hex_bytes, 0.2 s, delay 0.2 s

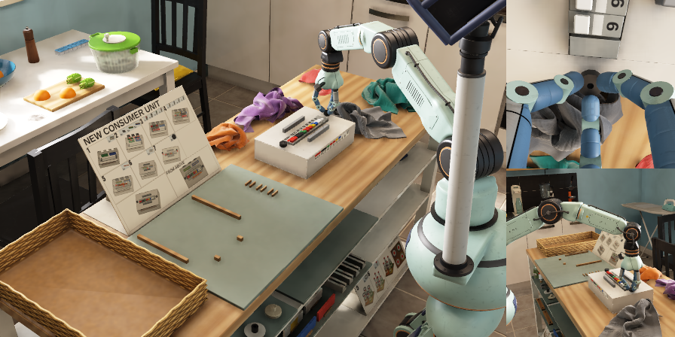R 257 965 1884, 0 100 0, -46 0 89, 16, tips 0 -16 147, 13 7 146, -14 8 146. Base. Camera 1074, 0 54 84, 100 0 0

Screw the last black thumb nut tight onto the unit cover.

8008008008107E9DB7DF7800800800800800800800800800800800800
